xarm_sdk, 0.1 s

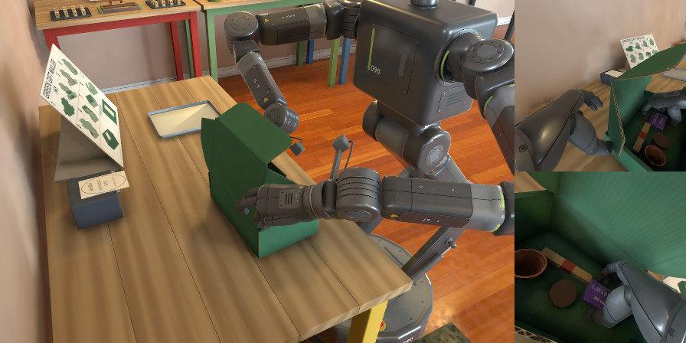R 457 -21 797, 0 1 -100, 100 9 0, 58, tips 14 11 124, 23 83 125, 6 84 125, -10 41 63, -21 39 58. L 508 183 934, -4 -57 -82, -89 39 -23, 71, tips 13 -5 125, 24 -90 125, 6 -91 125, -10 -40 66, -21 -39 59. Base. Camera 783 714 1463, -35 -73 -59, -90 43 -1
right.set_servo_cartesian([457.4, -20.5, 796.9, 179.8, -0.3, 95.0])
right.set_gripper_position(509)
right.move_thumb(14.5, 11.3, 123.9)
right.move_index(23.1, 83.5, 125.2)
right.move_middle(6.3, 84.2, 124.5)
right.move_ring(-9.5, 40.9, 63.5)
right.move_little(-21.3, 39.3, 57.5)
left.set_servo_cartesian([507.6, 182.8, 934.2, -164.3, -31.3, -121.9])
left.set_gripper_position(625)
left.move_thumb(12.8, -4.9, 124.5)
left.move_index(23.7, -90.5, 125.3)
left.move_middle(5.9, -90.6, 125.0)
left.move_ring(-9.9, -40.0, 66.5)
left.move_little(-20.9, -38.7, 59.3)
base.move(0.0, 0.0, 0.0)

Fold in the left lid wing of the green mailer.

right.set_servo_cartesian([454.8, -22.1, 787.5, 180.2, 0.1, 95.0])
right.set_gripper_position(539)
right.move_thumb(15.4, 9.1, 123.9)
right.move_index(23.6, 84.7, 125.4)
right.move_middle(6.2, 85.0, 124.6)
right.move_ring(-9.6, 40.9, 64.0)
right.move_little(-21.3, 39.4, 58.0)
left.set_servo_cartesian([503.8, 164.1, 943.4, -164.4, -39.6, -117.2])
left.set_gripper_position(630)
left.move_thumb(15.9, -4.8, 124.0)
left.move_index(23.7, -89.0, 125.3)
left.move_middle(5.9, -89.1, 125.0)
left.move_ring(-10.0, -40.1, 66.9)
left.move_little(-20.7, -39.5, 59.2)
base.move(-0.1, 0.0, 0.0)
